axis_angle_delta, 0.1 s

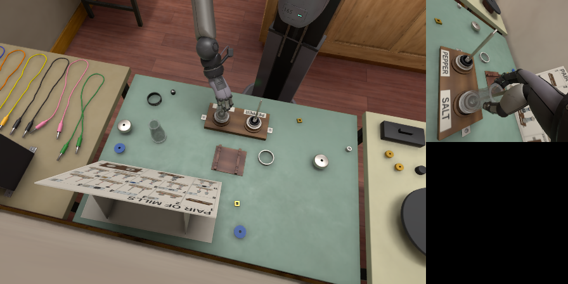R 503 -54 137, 2 1 -100, 50 87 2, 31, tips 12 15 104, 21 58 105, 5 59 104, -8 32 49. Base. Camera 943 168 897, -35 -21 -91, -54 84 2

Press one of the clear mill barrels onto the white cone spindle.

position: -0.2 -0.2 -1.9; rotation: -0.22 0.95 0.23 0.7; gripper: 1.6; thumb: 0.4 3.5 -1.3; index: -0.3 -1.6 -0.4; middle: -0.1 -1.6 -0.6; ring: 0.0 0.0 0.0
base: 0.0 0.0 0.0
